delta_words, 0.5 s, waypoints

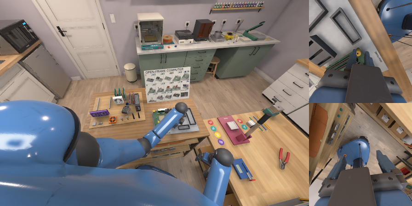R 319 748 99, 0 100 0, 82 0 -58, 94. L 162 734 359, -1 100 -1, -62 -1 -79, 25. Base. Head 20 52. Camera 1640, 0 79 62, 100 0 0

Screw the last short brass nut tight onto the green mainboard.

R right 2 down 1 away 2 tipaway 0 L right 10 down 7 away 2 tipaway 1 tipright 1 open 3 B501500499 E499500
